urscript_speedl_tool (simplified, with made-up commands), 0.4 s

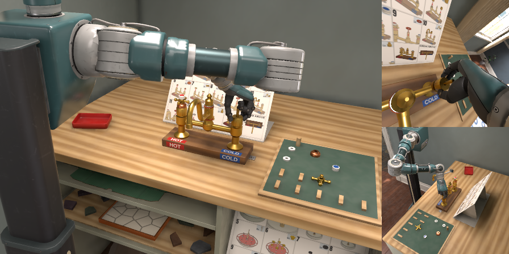R 163 507 1095, 0 100 -1, 93 0 38, 30, tips 15 23 124, 24 69 125, 6 69 125, -10 40 58, -21 40 53. Base. Camera 1512, 1 45 89, 100 -2 0

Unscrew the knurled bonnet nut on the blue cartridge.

speedl(in_tool([-0.001, -0.001, 0.000, 0.01, 0.01, -1.77]), a=5)
rq_move(215)
set_thumb([0.000, 0.000, 0.000])
set_index([0.000, 0.000, 0.000])
set_middle([-0.001, 0.003, 0.002])
set_ring([-0.002, 0.006, -0.005])
set_little([-0.001, 0.002, -0.004])
set_base([0.000, 0.000, 0.000])
